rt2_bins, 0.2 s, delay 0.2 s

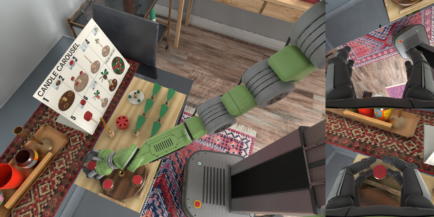R 694 64 44, 76 8 -64, 11 -99 0, 11, tips 18 -15 144, 18 13 143, -18 24 146, -18 -24 146. L 418 299 201, 3 -1 -100, -60 -80 -1, 126, tips 18 74 147, 18 -74 147, -18 -74 147, -18 74 147. Base. Camera 405 187 894, 3 -44 -90, -99 -13 4

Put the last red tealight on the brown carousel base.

0 126 128 142 128 128 132 195 128 128 128 128 128 128 128 128 128 128 128 128 128 128 128 128 128 128 0 128 128 128 128 128 128 128 128 128 128 128 128 128 128 128
